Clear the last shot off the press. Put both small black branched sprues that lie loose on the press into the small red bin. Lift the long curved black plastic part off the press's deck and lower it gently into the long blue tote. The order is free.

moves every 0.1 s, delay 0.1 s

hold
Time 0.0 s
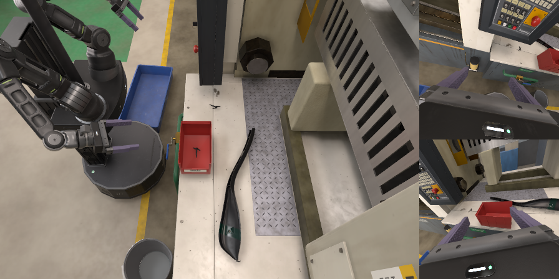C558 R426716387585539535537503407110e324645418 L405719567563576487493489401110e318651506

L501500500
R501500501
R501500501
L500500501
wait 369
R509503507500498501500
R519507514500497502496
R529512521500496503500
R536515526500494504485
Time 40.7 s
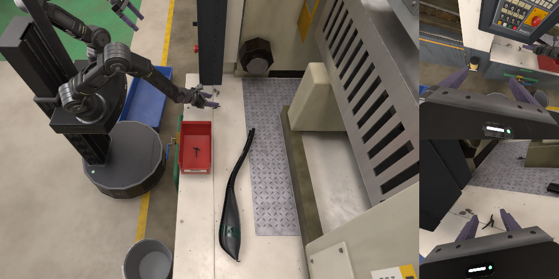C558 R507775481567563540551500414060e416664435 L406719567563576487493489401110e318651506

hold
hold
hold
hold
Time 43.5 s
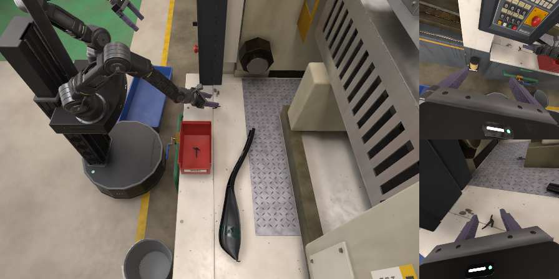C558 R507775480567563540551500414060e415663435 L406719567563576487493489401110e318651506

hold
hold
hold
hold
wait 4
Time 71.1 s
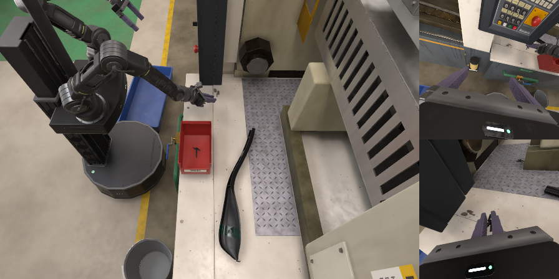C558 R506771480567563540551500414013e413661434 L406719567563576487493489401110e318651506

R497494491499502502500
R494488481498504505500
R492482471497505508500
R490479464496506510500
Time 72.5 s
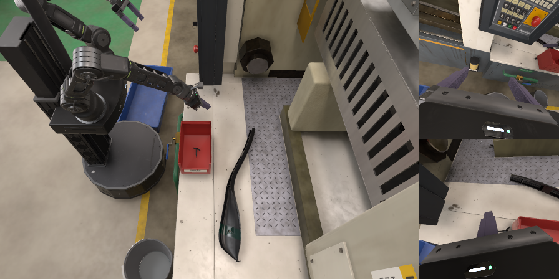C558 R499757455554581522535502406000e399651415 L406719567563576487493489401110e318651506

hold
hold
hold
hold
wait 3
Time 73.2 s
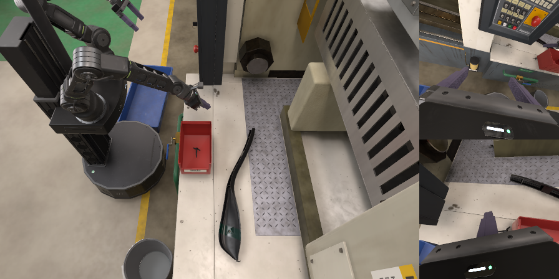C558 R499757455554581522535502406000e399651415 L406719567563576487493489401110e318651506

hold
hold
hold
hold
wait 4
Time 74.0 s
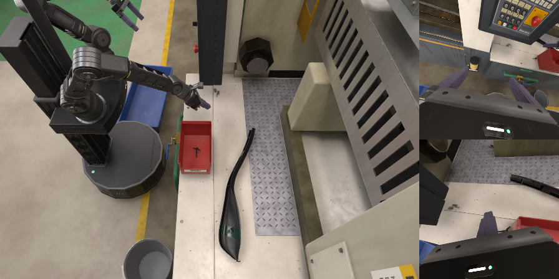C558 R499757455555581522535502406000e399651415 L406719567563576487493489401110e318651506

hold
hold
hold
hold
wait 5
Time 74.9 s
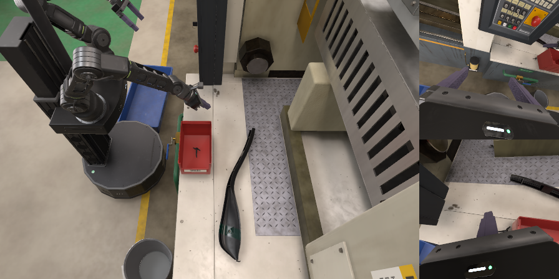C558 R499757455555581522535502406000e399651415 L406719567563576487493489401110e318651506

hold
hold
hold
hold
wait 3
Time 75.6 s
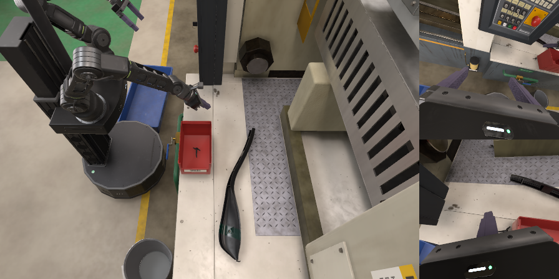C558 R499757455555581522535502406000e399651415 L406719567563576487493489401110e318651506

hold
hold
hold
hold
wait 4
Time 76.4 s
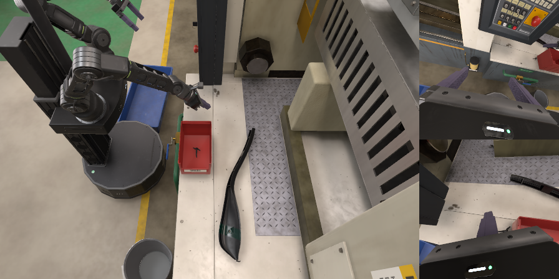C558 R499757455555581522535502406000e399651415 L406719567563576487493489401110e318651506

hold
hold
hold
hold
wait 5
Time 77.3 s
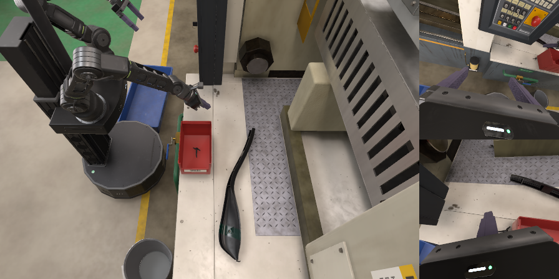C558 R499757455555581522535502406000e399651415 L406719567563576487493489401110e318651506

hold
hold
hold
hold
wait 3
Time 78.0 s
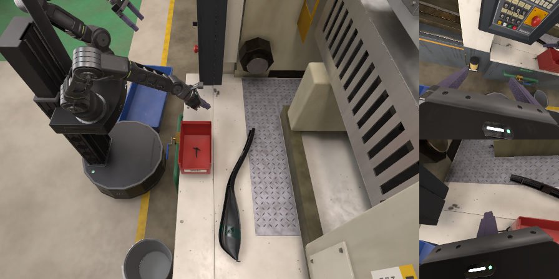C558 R499757455555581522535502406000e399651415 L406719567563576487493489401110e318651506

hold
hold
hold
hold
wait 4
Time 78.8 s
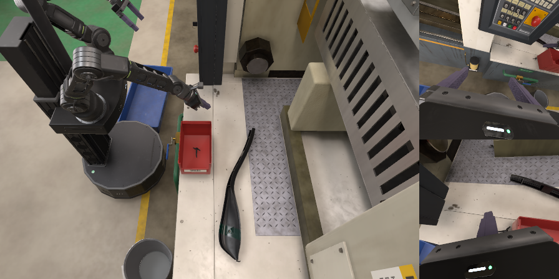C558 R499757455555581522535502406000e399651415 L406719567563576487493489401110e318651506

hold
hold
hold
hold
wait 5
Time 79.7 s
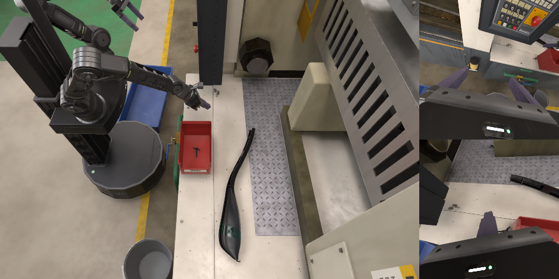C558 R499757455555581522535502406000e399651415 L406719567563576487493489401110e318651506

hold
hold
hold
hold
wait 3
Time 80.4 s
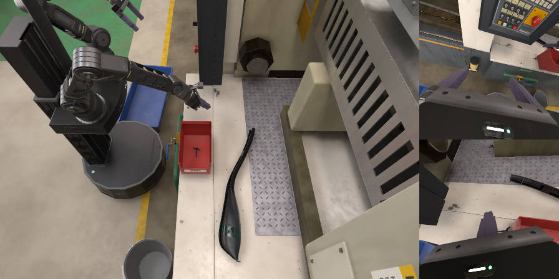C558 R499757455555581522535502406000e399651415 L406719567563576487493489401110e318651506

hold
hold
hold
hold
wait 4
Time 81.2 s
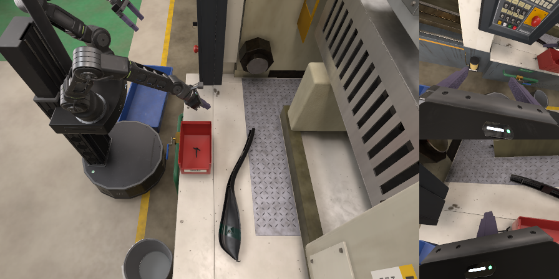C558 R499757455555581522535502406000e399651415 L406719567563576487493489401110e318651506

hold
hold
hold
hold
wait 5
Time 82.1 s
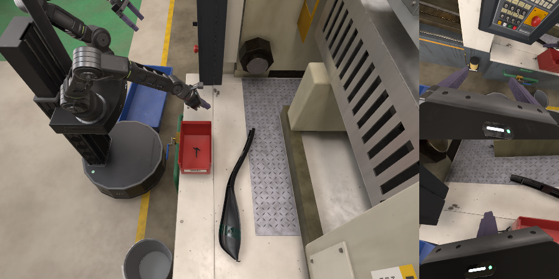C558 R499757455555581522535502406000e399651415 L406719567563576487493489401110e318651506

hold
hold
hold
hold
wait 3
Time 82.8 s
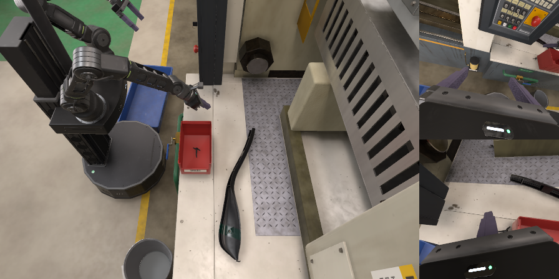C558 R499757455555581522535502406000e399651415 L406719567563576487493489401110e318651506

hold
hold
hold
hold
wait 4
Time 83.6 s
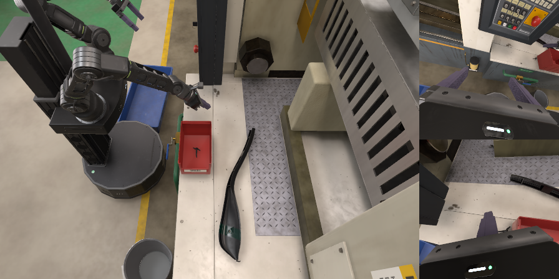C558 R499757455555581522535502406000e399651415 L406719567563576487493489401110e318651506

hold
hold
hold
hold
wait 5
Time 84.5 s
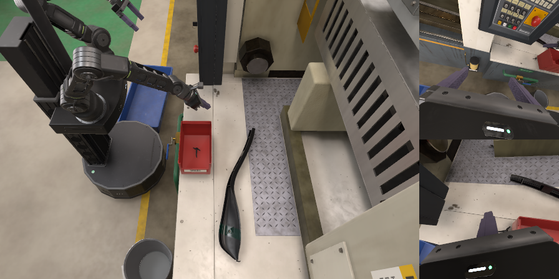C558 R499757455555581522535502406000e399651415 L406719567563576487493489401110e318651506

hold
hold
hold
hold
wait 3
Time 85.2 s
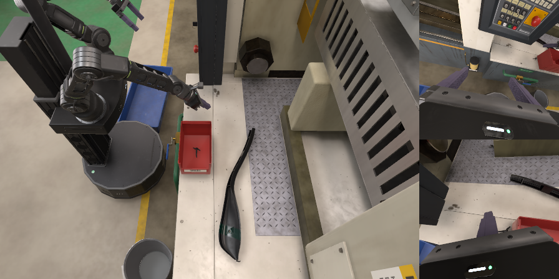C558 R499757455555581522535502406000e399651415 L406719567563576487493489401110e318651506

hold
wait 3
R499500499500503501526
R498500498499507503500
R498500499499512504500e499496518
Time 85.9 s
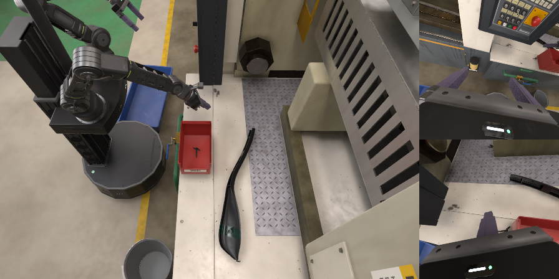C558 R499758455554581521532503405000e399651417 L406719567563576487493489401110e318651506

R498500498499515504500
R497502497498516504500
R497503497498517504510
R497504497499518504500
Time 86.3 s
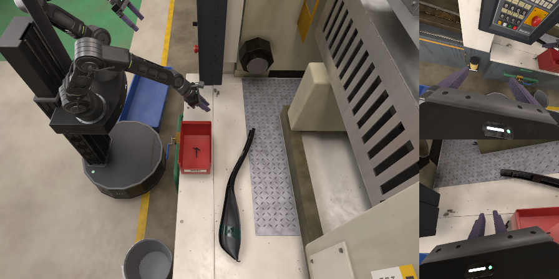C558 R498758454552585507510503401028e399649427 L406719567563576487493489401110e318651506

R496506497499518503504
R496507498499518502500
R496507498499518502503
R496508498500518502500
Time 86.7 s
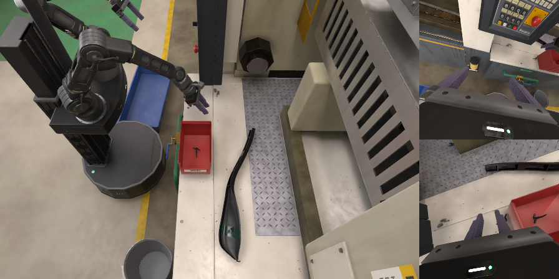C558 R496761453548587493482502402035e400650438 L406719567563576487493489401110e318651506

R496510498500518501503
R495510498500518501500
R495510499500517501504
R495510499500517501500
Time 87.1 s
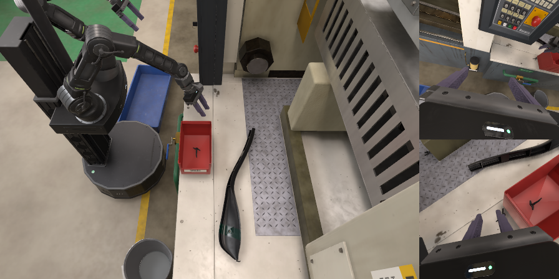C558 R495765452542588481456501410042e403653446 L406719567563576487493489401110e318651506

R495511498500518501500
R495511497500518501500e510511512
R495512497500518501500e511511508
R495512496500518501500e511512506
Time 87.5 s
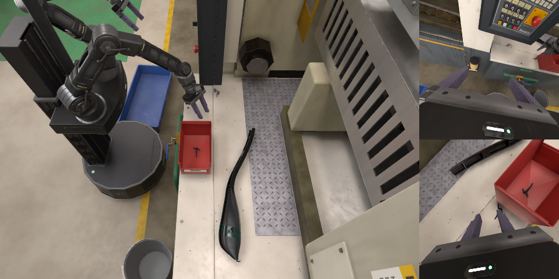C558 R493771451534589470433501425042e407658452 L406719567563576487493489401110e318651506

R494512495501517501500e511512503
R494511494501517501500e511511499
R495509493501516500500e511511497
R496508494500512500500e508509498
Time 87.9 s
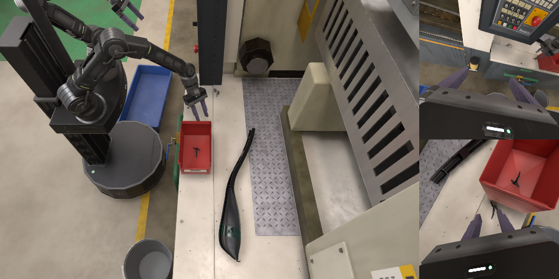C558 R491776449524590463416500446042e412663452 L406719567563576487493489401110e318651506

R497505495500508500500e506506500
R499502497500504500500
hold
hold
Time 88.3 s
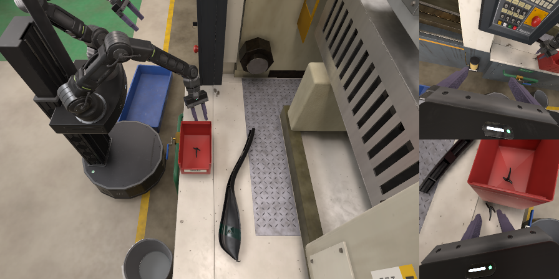C558 R490778447520590461411500455042e413665452 L406719567563576487493489401110e318651506

hold
hold
R499499500
hold
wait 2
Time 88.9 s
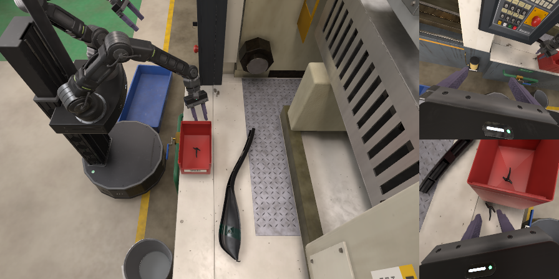C558 R490778447520590461411500455042e413665452 L406719567563576487493489401110e318651506

hold
hold
hold
hold
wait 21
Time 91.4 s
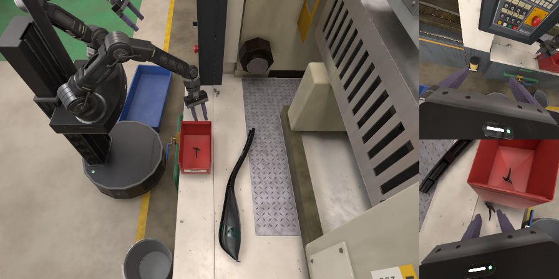C558 R490778447520590461411500455042e413665452 L406719567563576487493489401110e318651506

hold
hold
hold
hold
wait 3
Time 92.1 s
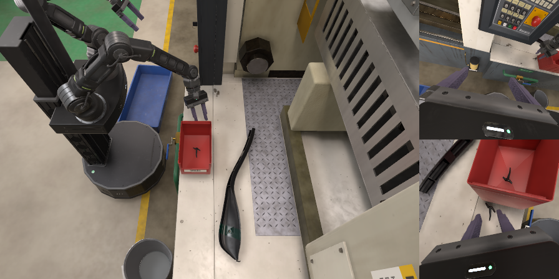C558 R490778447520590461411500455042e413665452 L406719567563576487493489401110e318651506

hold
hold
hold
hold
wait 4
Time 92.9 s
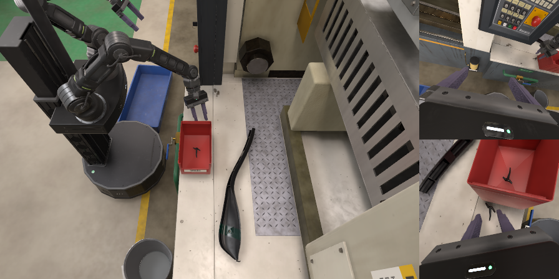C558 R490778447520590461411500455042e413665452 L406719567563576487493489401110e318651506

hold
hold
hold
hold
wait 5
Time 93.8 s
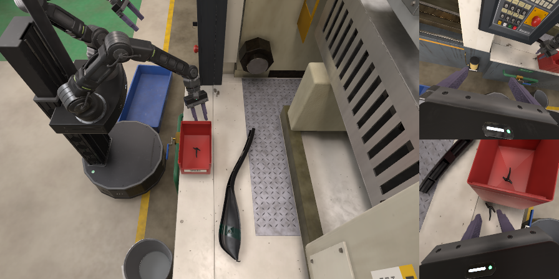C558 R490778447520590461411500455042e413665452 L406719567563576487493489401110e318651506

hold
hold
hold
R501509497500502500486
R502519496500503500482
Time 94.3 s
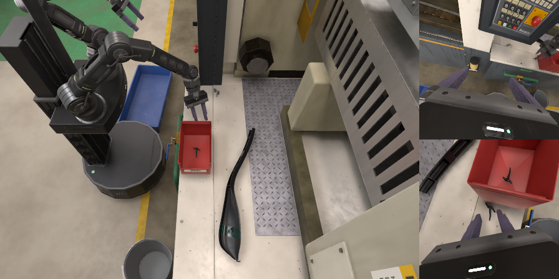C558 R490779447519590460410500456042e414666452 L406719567563576487493489401110e318651506

R502520496
R501516497500501500500
R500514497
R500512497
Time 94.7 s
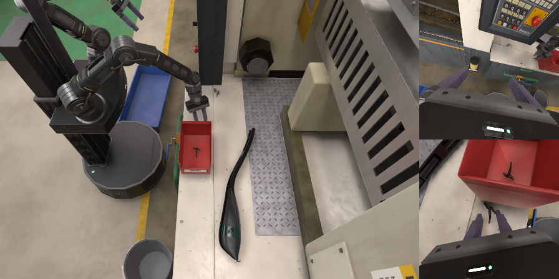C558 R491787446518590460409500458026e417671454 L406719567563576487493489401110e318651506

R500509498
R500505499
hold
hold
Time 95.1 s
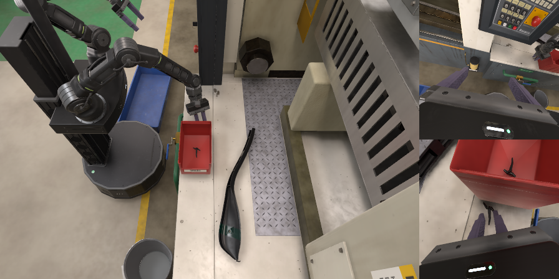C558 R491790445518590460409500458024e418672454 L406719567563576487493489401110e318651506

R499499500501500500476
hold
R499500499500500500500
hold
